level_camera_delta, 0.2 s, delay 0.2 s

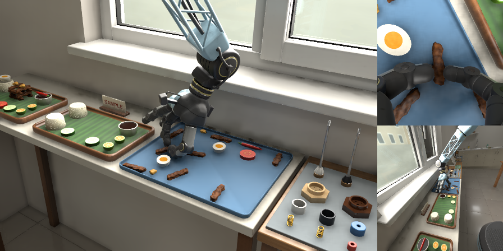R -47 521 892, -45 89 -3, -40 -17 90, 11, tips 0 -20 158, 30 116 164, 0 14 160, -30 117 164. Camera 1336, 1 45 89, 100 -2 0

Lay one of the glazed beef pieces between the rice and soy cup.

R494476504500502500497t500501500i500500500m500498499r500502498
